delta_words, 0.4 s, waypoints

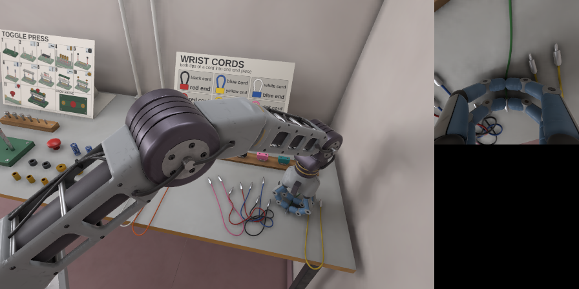R 240 624 423, -4 100 -4, 80 1 -60, 0, tips 18 -8 130, 18 6 130, -18 9 130, -18 -9 131. Camera 622, 2 67 74, 100 -3 0

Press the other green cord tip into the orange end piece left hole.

R up 6 tipaway 0 open 1t500504498i500493496m500494497r500507497
